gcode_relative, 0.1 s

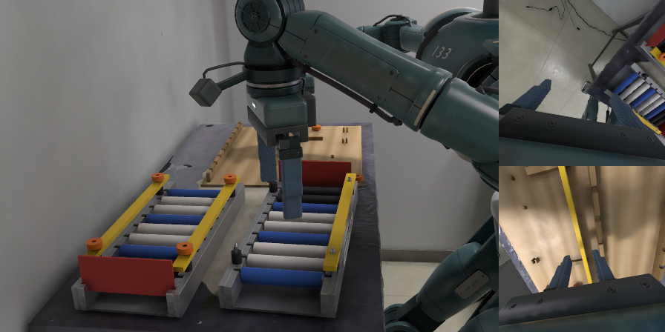R 442 -595 100, 0 -1 -100, 100 3 0, 40. L 355 459 310, -1 0 -100, 35 -93 0, 110. Base. Camera 261 1128 590, 18 -92 -35, -98 -17 -6

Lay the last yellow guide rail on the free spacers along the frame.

T1 G91 G1 X0.1 Y2.0 Z-0.6
